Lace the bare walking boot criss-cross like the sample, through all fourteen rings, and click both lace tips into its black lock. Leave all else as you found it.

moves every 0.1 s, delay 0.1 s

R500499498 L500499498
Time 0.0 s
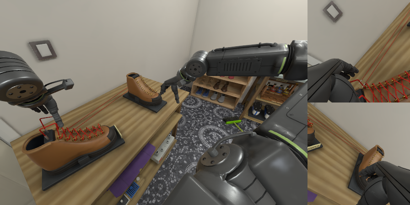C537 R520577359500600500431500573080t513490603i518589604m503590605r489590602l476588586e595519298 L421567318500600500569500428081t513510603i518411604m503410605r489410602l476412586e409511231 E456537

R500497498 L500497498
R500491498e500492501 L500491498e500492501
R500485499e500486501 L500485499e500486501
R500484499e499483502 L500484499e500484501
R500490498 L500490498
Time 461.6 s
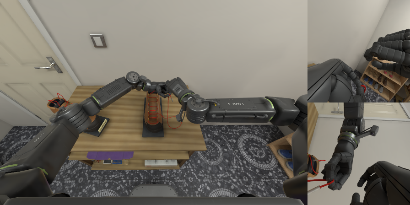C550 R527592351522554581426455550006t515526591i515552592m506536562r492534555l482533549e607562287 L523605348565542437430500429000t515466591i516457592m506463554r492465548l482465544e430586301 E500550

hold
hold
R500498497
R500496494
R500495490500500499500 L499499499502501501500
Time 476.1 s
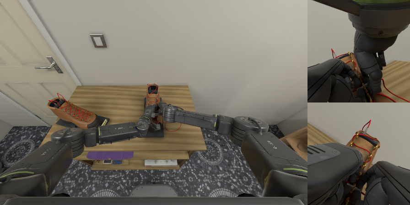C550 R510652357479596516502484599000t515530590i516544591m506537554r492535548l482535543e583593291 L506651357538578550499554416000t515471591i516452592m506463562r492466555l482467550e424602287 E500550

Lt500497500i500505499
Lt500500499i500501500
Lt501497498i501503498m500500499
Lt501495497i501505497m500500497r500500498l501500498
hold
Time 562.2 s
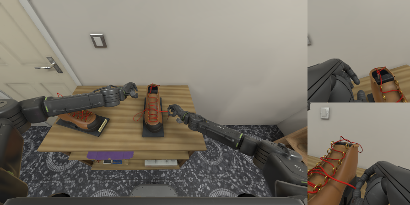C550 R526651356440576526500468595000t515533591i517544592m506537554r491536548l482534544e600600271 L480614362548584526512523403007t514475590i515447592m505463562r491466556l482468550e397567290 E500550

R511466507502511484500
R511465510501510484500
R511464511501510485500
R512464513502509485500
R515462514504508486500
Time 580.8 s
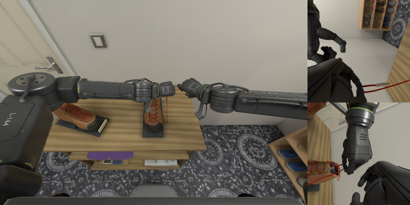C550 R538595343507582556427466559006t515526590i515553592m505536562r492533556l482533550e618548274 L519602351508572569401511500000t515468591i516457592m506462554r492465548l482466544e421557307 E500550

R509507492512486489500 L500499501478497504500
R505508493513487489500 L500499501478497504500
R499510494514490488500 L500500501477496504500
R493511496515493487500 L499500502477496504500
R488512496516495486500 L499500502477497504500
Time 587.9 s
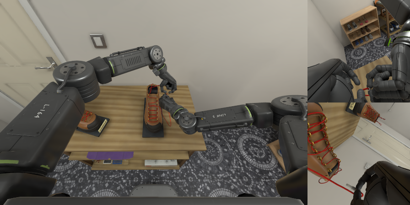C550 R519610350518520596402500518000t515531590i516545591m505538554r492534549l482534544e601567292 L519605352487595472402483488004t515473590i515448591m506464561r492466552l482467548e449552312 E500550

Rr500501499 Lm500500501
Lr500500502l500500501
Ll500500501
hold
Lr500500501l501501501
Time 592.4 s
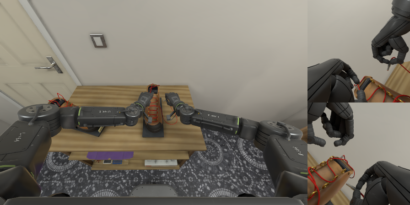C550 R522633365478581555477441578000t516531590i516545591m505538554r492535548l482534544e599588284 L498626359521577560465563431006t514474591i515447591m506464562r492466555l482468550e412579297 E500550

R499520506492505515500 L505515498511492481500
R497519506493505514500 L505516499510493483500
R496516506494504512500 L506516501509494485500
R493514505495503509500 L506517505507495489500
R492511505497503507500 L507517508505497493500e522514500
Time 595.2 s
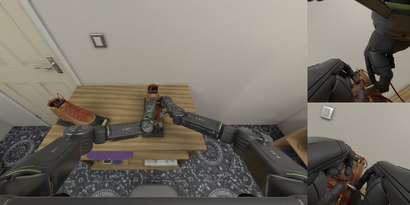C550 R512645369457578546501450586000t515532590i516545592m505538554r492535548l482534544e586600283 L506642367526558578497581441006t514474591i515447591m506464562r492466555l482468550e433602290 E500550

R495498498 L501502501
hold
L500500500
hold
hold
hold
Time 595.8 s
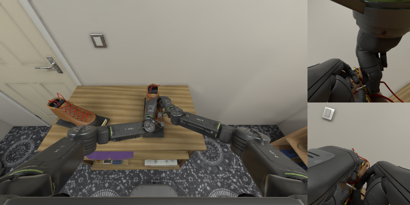C550 R510645369457578546501450586000t515532590i516545592m505538554r492535548l482534544e585600284 L506643369522558578498581441006t514474591i515447591m506464562r492466555l482468550e435603290 E500550

Lt500498500i500502500
Lt500496500i500505500
Lt500496500
Lt500497500i500505500
Lt500498500i500505500
Lt500497500i500505500
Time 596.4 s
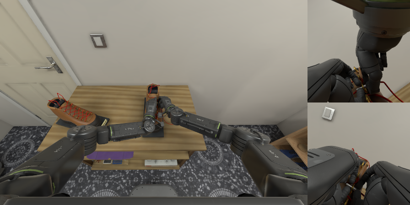C550 R510645369457578546501450586000t515532590i516545592m505538554r492535548l482534544e585600284 L506643369522558578498581441000t514470591i515452592m506464562r492466555l482468550e435603290 E500550

Lt500497500i500505500
Lt501496500i501505499
Lt500496499i500503499
Lt501498498i501503498
Lt501495497i501506496m500500498r500500497l500500498
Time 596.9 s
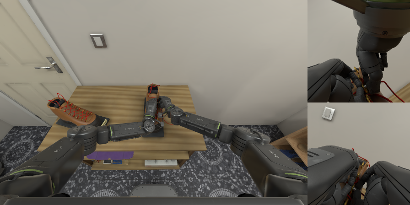C550 R510645369457578546501450586000t515532590i516545592m505538554r492535548l482534544e585600284 L506643369522558578498581441000t514467591i516456593m506464562r492466555l482468550e435603290 E500550

Lt501497498i501505497m500500497
Li501504498l500500498
Lm500500497r500500498l500499498
hold
hold
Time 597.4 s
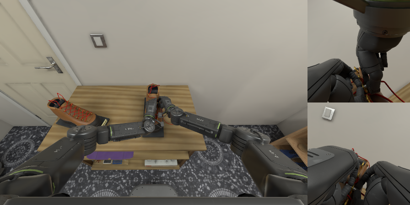C550 R510645369457578546501450586000t515532590i516545592m505538554r492535548l482534544e585600284 L506643369522558578498581441000t515468591i516456592m506463558r492466552l482467547e435603290 E500550

Rt500502499i500498499 Lr500499499
Rt501500500i500499500 Lt500496498m500500499l500499499
Rt500499500i500501500 Li501505497r500499498
Rt500498500i500502500 Lt501495498m500499498l500499499
Rt500497500i500503500 Ll500500499
Rt500497500i500503500 Lm500499498r499500499l500500499
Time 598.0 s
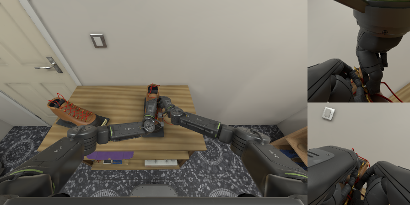C550 R510645369457578546501450586000t515530590i516546592m505538554r492535548l482534544e585600284 L506643369522558578498581441000t515468591i516456592m506463556r492465550l482466545e435603290 E500550

Rt500496500i499506500m500499503r500500502l500500501 Lt500495497l500500499
Rt500498500m500500505l500499503
Rm500499506r500499505
Rm500500505r500500503
Rm500500502r500500503l501499502
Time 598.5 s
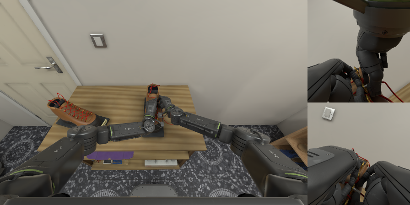C550 R510645369457578546501450586005t515527590i515553592m505537559r492535551l482533546e585600284 L506643369522558578498581441000t515467591i517456592m506462554r491465549l482466544e435603290 E500550

Rm500500502l501499502
Rr500500502l500499502
hold
Rl500500501
Rr500499501
R501498498l500501501 L499499499
R503496497 L496499498500500499500
R506493496498500500500 L492499498501501498500
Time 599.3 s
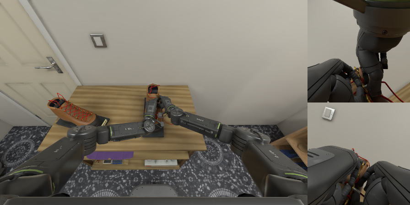C550 R510645369457578546501450586005t515526591i515553592m505536562r492534555l482532550e585600284 L506643369522558578498581441000t515467591i517456592m506462554r491465549l482466544e435603290 E500550

R508490496495500500500 L489499498501501498500t500497498i500504497
R509488496491500500500e513477511 L488498498501501498500i500504498m500501501l501500501
R509487497487500500500 L488497498m500501502r500500501
R509488498486500500500 L490497498500501499500
R507490499488500500500 L492497498r500500501l500501501
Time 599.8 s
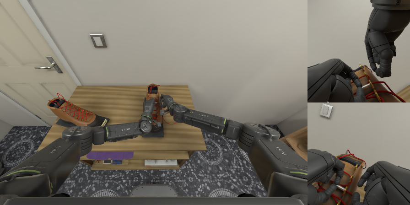C550 R514641368457581538501458591005t515526591i515553592m505536562r492533555l482533550e590593286 L502643368525557579500581442000t515468591i516456592m506463555r491465549l482466545e431603290 E500550

R504493499492500500500 L495498498
hold
hold
L499499499
hold
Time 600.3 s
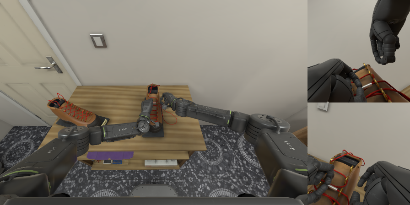C550 R515639367456585529501469595005t515526591i515553592m505536562r492533555l482533550e593587289 L500643368525557578499581441000t515468591i516456592m506463556r491465550l482466546e429602289 E500550

hold
R502497497500500501500 L498498498501499500500e501498502
R505495496500500502500 L497497497501497499500e501498502
R508492494500500503500 L495495496501495499500
R508491493500500503500 L494494495500494500500
R510489493500500504500 L494494495500494502500
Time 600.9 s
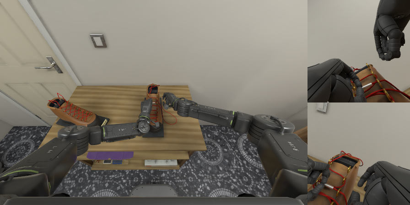C550 R517637366454584529502469595005t515526591i515553592m505536562r492533555l482533550e595586288 L498642367523556580502581442000t514468591i516456592m506463556r491465550l482466546e428602289 E500550

R510488493499500504500 L494494494500493504500
R510485493498500503500 L494494494500492507500
R509481493496500501500 L494493494500492509500e502505496
R508477494494500499500 L494492493499491510500e502508493
R507473495492500497500 L493490493498491512500e501510491
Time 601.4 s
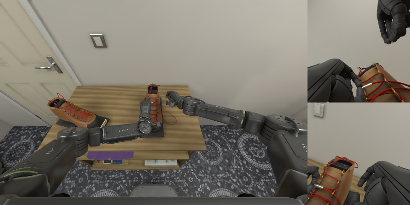C550 R522631363451583526504472596005t515526591i515553592m505536562r492533555l482533550e600583286 L495639365508558581501582442000t514468591i516456592m506463556r491465550l482466546e428603288 E500550

R505470496491499495500 L491488492497491514500e499509491
R503468496490499494500 L488484494496493516500e495505492
R501468496489498495500 L483480496495497516500
R500470496489497496500e498464511 L479476500493501514500
R497474497490495498500e497470509 L473472505491507512500
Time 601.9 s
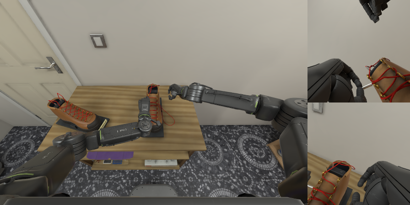C550 R524618361456589513501487599005t515526591i515553592m505536562r492533555l482533550e603568289 L489633363487562578489577437000t514468591i516456592m506463556r491465550l482466546e425606285 E500550

R495478498492494500500e497474507 L470469510490511511500
R492483498493493503500e497482505 L465466513490514508500
R491486498493492505500 L462464514491514506500
R489489498494490507500 L457462516492512503500
R488490499495489509500 L454462517494511502500
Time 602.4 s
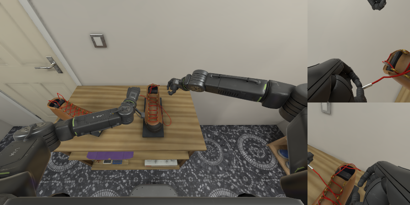C550 R521610360453588497491499600005t515526591i515553592m505536562r492533555l482533550e603557292 L475619368490571570467564431000t514468591i516456592m506463556r491465550l482466546e407591286 E500550

R488492499495489510500 L452462518495509500500
R488492499495490510500 L450462518495508499500
R487492499496490510500 L449461517496507499500e472459487
R487492499496490510500 L449461514497505499500e476459487
R487493499496489510500 L449460511499503500500
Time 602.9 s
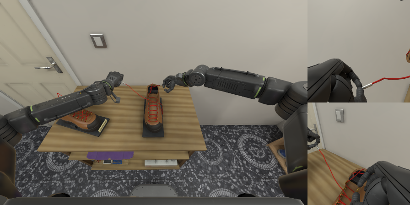C550 R515606360443580482474503597005t515526591i515553592m505536562r492533555l482533550e601557294 L454602376499576565458559431000t514468591i516456592m506463556r491465550l482466546e391573281 E500550

R488493498495489510500 L449460509499502500500
R488493498495489510500 L449460508
R488492498495489511500 L449460507
R487492498496489511500 L449463506500500499500
R487492499496490510500 L449468506
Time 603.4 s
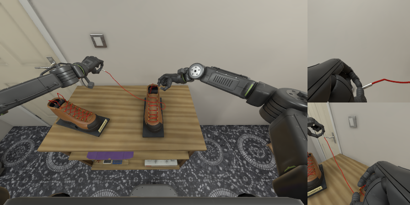C550 R509602359435568466458505590005t515526591i515553592m505536562r492533555l482533550e597565296 L431585381501577564456558431000t514468591i516456592m506463556r491465550l482466546e382557274 E500550

R488493499496490509500 L451478506500500497500
R490494499496491509500 L453488507501501495500
R490495498496491509500 L451498507502501493500e507460505
R489494498496491509500 L445506508503501491500e509472509
R488494499496490509500 L443516506502501490500i501504497e508495515
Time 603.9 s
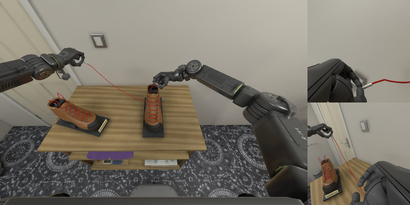C550 R504599359433556452444503583005t515526591i515553592m505536562r492533555l482533550e590571298 L409578385507575565459562433000t514468591i516456592m506463556r491465550l482466546e381542270 E500550

R489493499496491508500 L446526505501502489500t501496498e507517517
R490494499496492507500 L453532504501502488500t501495498i501505497m500500499r500500499l501499499e508530520
R492495498497493506500 L461534504501502489500e511536522
R494496498498494506500 L471529503501501491500m500499498r500499498
R496497498498496504500 L481521501501500494500l500500499
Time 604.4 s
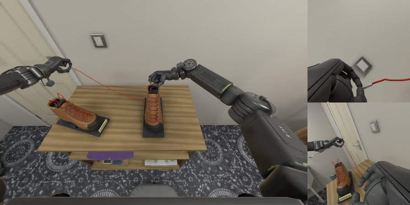C550 R499597359434546440433501575005t515526591i515553592m505536562r492533555l482533550e581574302 L387591389523571566469570435000t515468591i517456592m506463555r491465549l482466545e385548277 E500550

R498497499499497503500 L490511500t500495497
R500498498
L500500498t500496498i500504498
L501499498500500500500t500497498m500501501r500501501l500500501
Lm500501502r500501502
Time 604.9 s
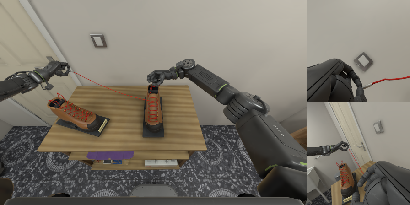C550 R498596359435543438431499572005t515526591i515553592m505536562r492533555l482533550e577575303 L383595389525570567472571436000t515468591i516456592m506462554r491464548l482466544e387554281 E500550

hold
Ll501500501
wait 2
R502499498 L503498497
hold
L503498498
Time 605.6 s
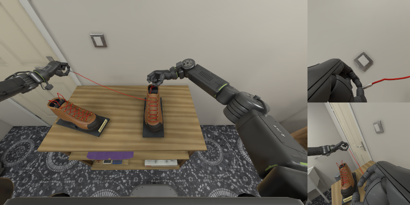C550 R498596359435543438431499572005t515526591i515553592m505536562r492533555l482533550e577575303 L383595389525570567472571436000t514468591i516456592m506463556r491465550l482466546e387554281 E500550

hold
hold
L514498497499500502500
L527497495497501504500
L542496493494502506500
